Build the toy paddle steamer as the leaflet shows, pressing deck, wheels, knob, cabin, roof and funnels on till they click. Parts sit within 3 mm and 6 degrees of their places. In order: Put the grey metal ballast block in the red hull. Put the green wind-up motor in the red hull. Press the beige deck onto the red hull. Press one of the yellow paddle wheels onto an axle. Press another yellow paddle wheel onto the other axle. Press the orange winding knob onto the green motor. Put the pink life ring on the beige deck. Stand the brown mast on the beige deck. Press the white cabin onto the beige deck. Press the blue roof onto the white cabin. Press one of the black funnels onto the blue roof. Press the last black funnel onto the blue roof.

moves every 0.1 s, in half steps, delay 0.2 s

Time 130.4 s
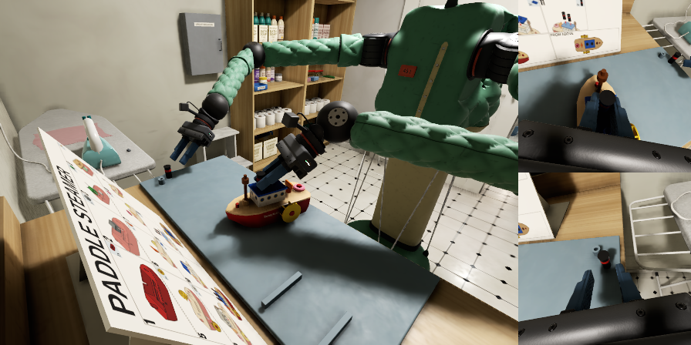C528 R437583425451560437421500561035e495519578 L500571373423562486483501598018e661550341

L503502501499500498500e492498502
L504498500
L504494500
L504490500
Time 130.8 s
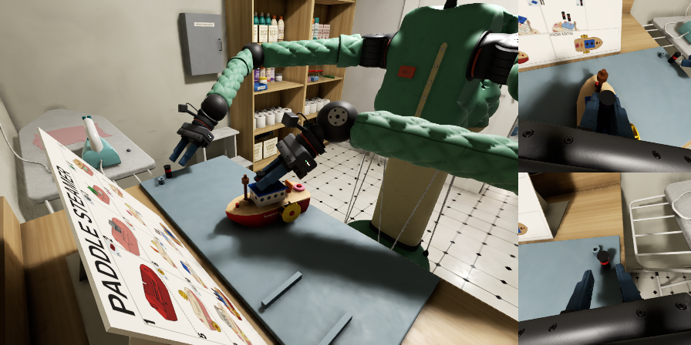C528 R437584424451560437421500561035e495519578 L500571373423562486483501599018e662549341

hold
hold
hold
L503488501501500502500
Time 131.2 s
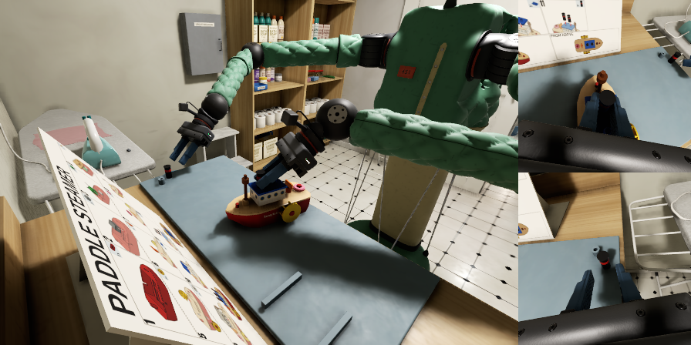C528 R437583425451560437421500561035e495519579 L500571373424563486483501598018e661548340

L503478501
L504470500499500503500
L504466500
L503468501
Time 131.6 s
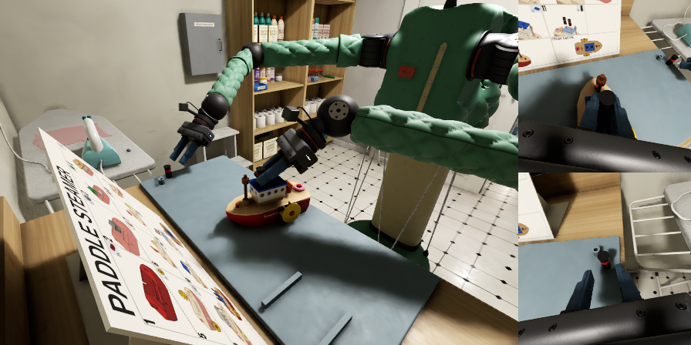C528 R437583424451560437421500561035e495518579 L500567373423562486483501598018e662547340

L503474501
hold
L504498498
L504512498
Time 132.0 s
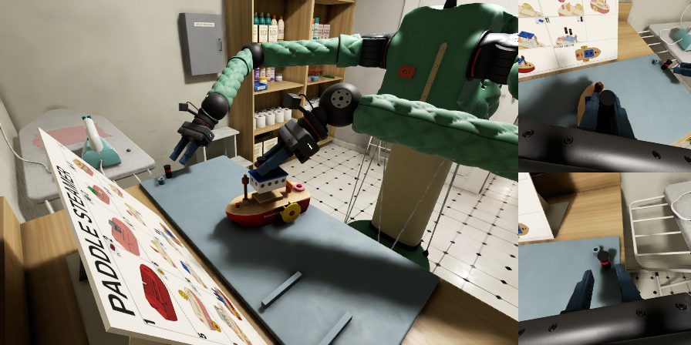C528 R437583424451560437421500561035e495519579 L500562373423562486483501598018e661545340

L502522499
L503522501
L503516501
L504506500
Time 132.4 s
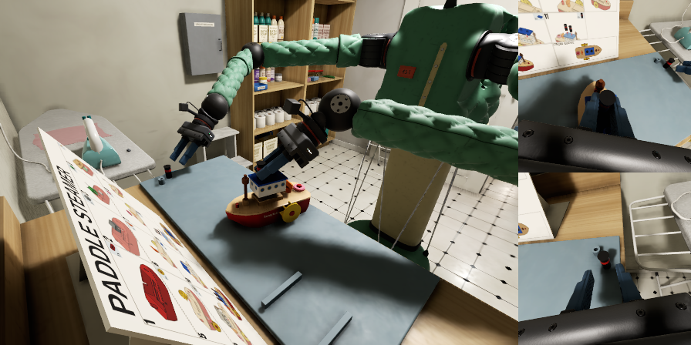C528 R437583424451560437421500561035e495519579 L500566373423562486483501598018e661548340

L504500500
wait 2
L502498499
L502500499503500501500
L503504501e491502504
